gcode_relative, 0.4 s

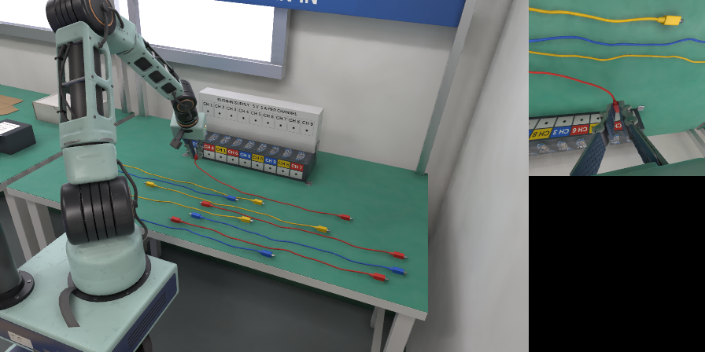R 616 133 75, 49 14 -86, -27 96 0, 11. Base. Camera -407 -434 674, 82 26 -50, 34 -94 6

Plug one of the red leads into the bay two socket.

G91 G1 X30.7 Y3.8 Z-22.9 A0.1 B0.2 C-12.2 S0.1
